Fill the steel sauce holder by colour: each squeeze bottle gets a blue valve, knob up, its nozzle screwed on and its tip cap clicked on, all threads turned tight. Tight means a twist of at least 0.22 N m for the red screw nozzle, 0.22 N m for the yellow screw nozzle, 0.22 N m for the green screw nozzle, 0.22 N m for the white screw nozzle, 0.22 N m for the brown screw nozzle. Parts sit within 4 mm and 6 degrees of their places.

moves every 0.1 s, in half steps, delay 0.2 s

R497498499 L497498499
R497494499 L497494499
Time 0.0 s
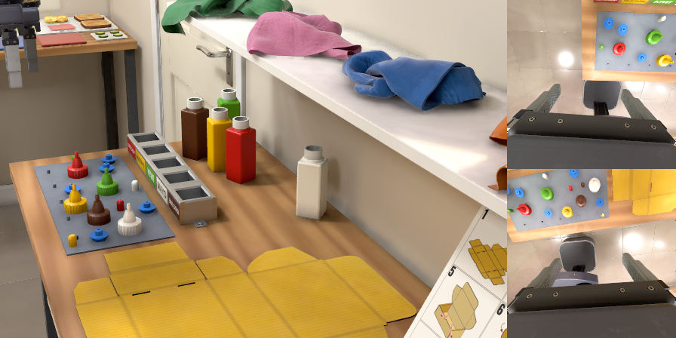C522 R395589581500600500532500405110e331541538 L376608676500600500532500405110e297543675

R497482499e501482502 L497480499e503482501
R497464499e501464502 L497464499e503464501
R497450499e503454501 L497450499e502454499
R497444499e504458502 L497446499e502456499
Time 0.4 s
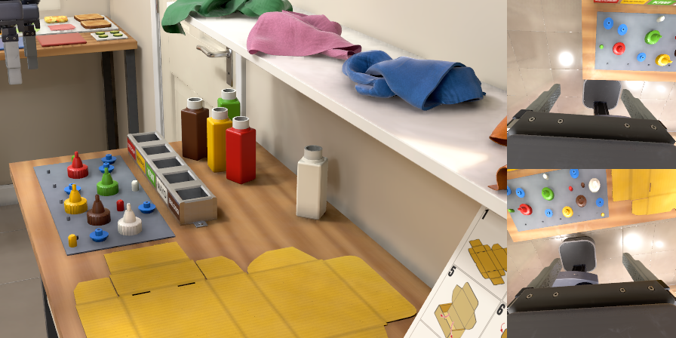C522 R395584581500600500532500405110e331537538 L375603676500600500532500405110e297540675

R499448498e502458503 L500448500e503458501
R497456499e501458502 L499456498e503460501
R498460501e503458501 L497460499e503460501
R498462501e503458501 L497462499e502458499
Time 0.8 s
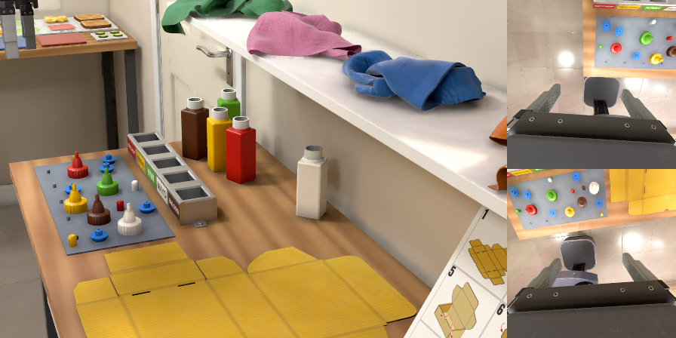C522 R395575581500600500532500405110e331528538 L376593676500600500532500405110e297531675

R497472499e500460500 L497472499e503462501
hold
hold
hold
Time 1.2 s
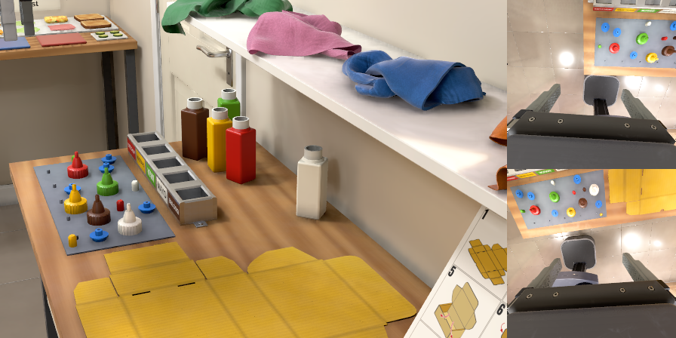C522 R395569581500600500532500405110e331521538 L375588676500600500532500405110e297523675

hold
hold
B501499500
B508495502
B520487505
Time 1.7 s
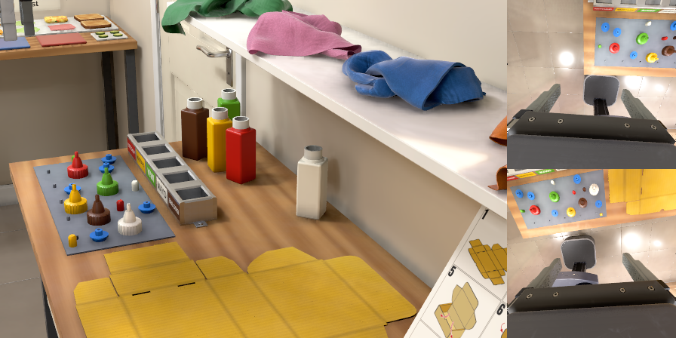C522 R395569581500600500532500405110e331521538 L376588676500600500532500405110e297524675

L504500499 B533479507
B543473509
B550470510
B551469511
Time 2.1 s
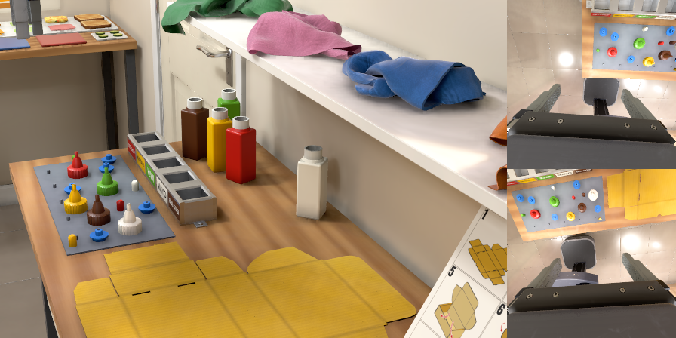C522 R410569580500600500534500406110e346521536 L388588675500600500534500406110e310524672

B551468511
B544472510
B536478508
B526484506
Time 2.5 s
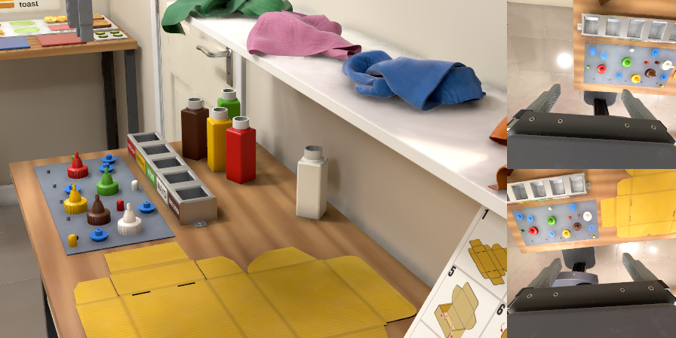C522 R433570579499600500537500407110e372521533 L409588673499600500537500407110e332524668

B513492503
hold
hold
hold
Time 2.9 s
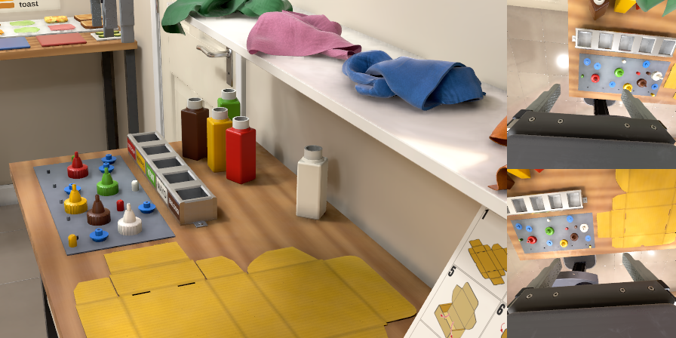C522 R443569579500600500538500408110e380521532 L417588672500600500538500408110e338523666

hold
hold
hold
hold
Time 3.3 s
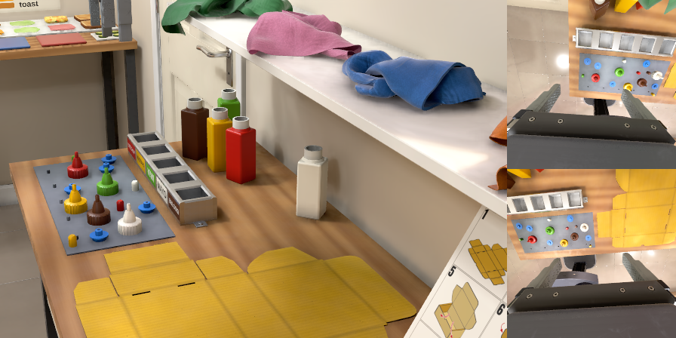C522 R442569579500600500538500408110e380521532 L417588673500600500538500408110e339524666

R500508514502498496462 L488514503500500500460
R505520535504494495500 L477532509500500500460
R507534560507490493500 L461552517500500500460
R510544578509488489500 L450568522
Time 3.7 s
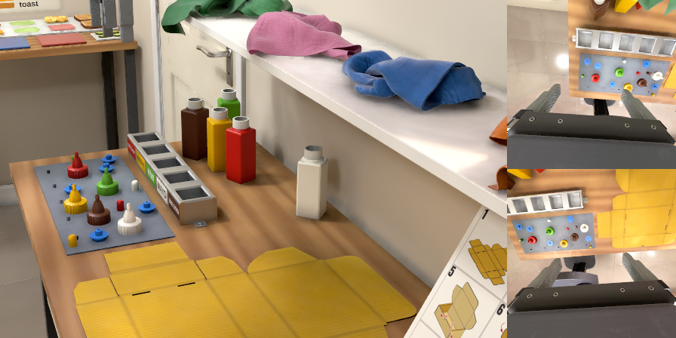C522 R443571581501600501539500408110e381521533 L416590673500600500538500408110e337523667

R514552592512486485500 L440584526
R515558601512484485500 L436588527500500500461
R516560605513484484500 L438584526
R516560605513484484500 L447574522
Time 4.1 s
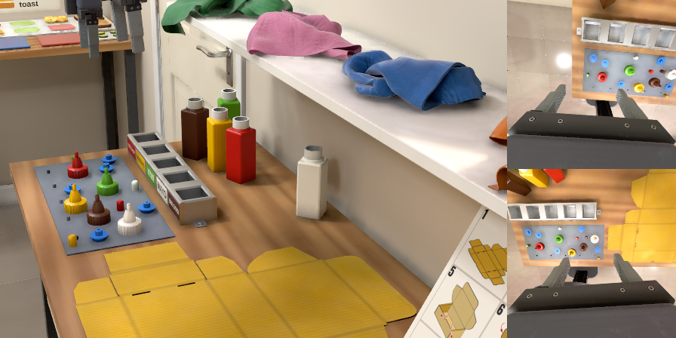C522 R446580598509599508548503412072e386522539 L405606678500600500538500408077e330522669

R516558605513484484500 L460554515
R517562607513482484500 L472536509502500499500
R517560607515482483500 L486516505
R517560607515482483500 L493504500
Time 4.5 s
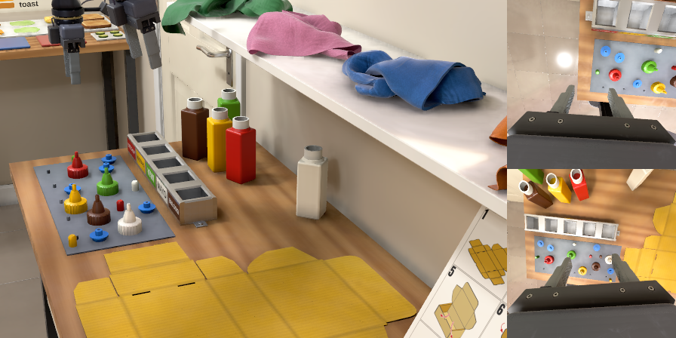C522 R450595623519596519559504420072e393526550 L395621682500600500538500408060e328523671

R516558605515484483500
R517558607513484484500
R517558607513484484500
R518558604513484484500
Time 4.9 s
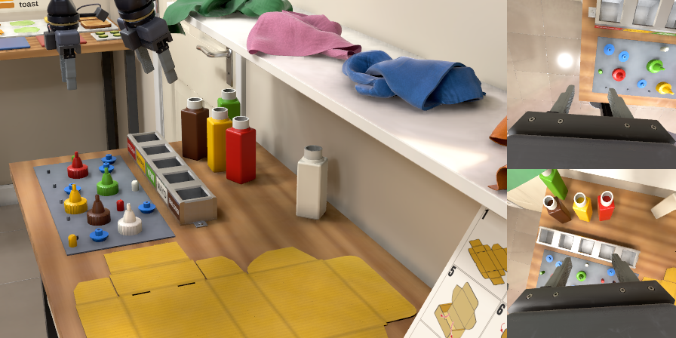C522 R454608646527591531569504428072e400532563 L394621683500600500538500408060e327522671

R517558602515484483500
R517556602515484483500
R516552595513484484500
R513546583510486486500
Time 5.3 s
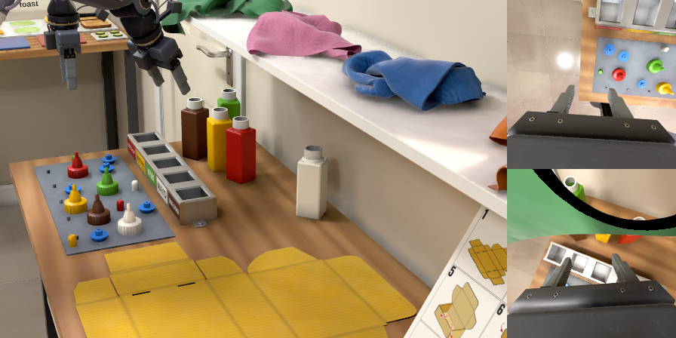C522 R457619666532585541577503436072e405542578 L394621683500600500538500408060e327522671

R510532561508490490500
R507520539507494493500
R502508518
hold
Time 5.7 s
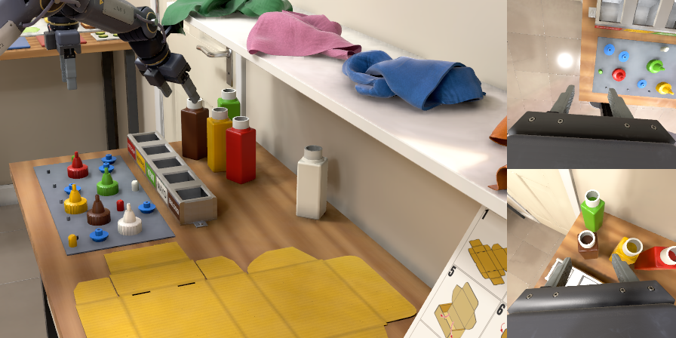C522 R459628682534580549582500443072e408551588 L394621683500600500538500408060e327522671

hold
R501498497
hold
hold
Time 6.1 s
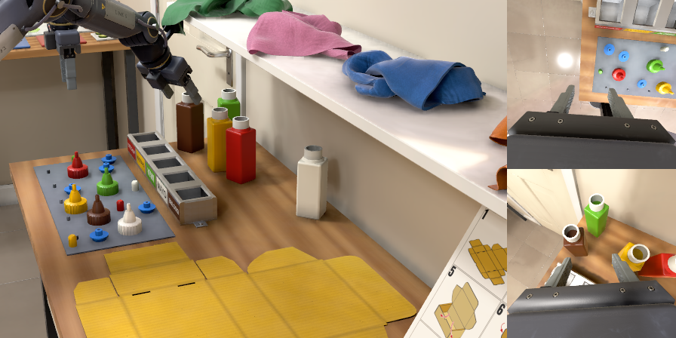C522 R459629683535579551583500444072e408552589 L394621683500600500538500408060e327522671

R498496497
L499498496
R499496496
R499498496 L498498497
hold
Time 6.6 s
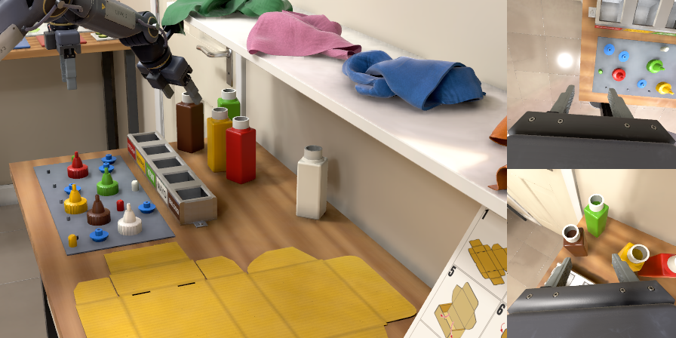C522 R460629683535579551583500444072e408552588 L394621683500600500538500408060e327522671

hold
R493498512
R488500528500502500500
R482500544500504500500
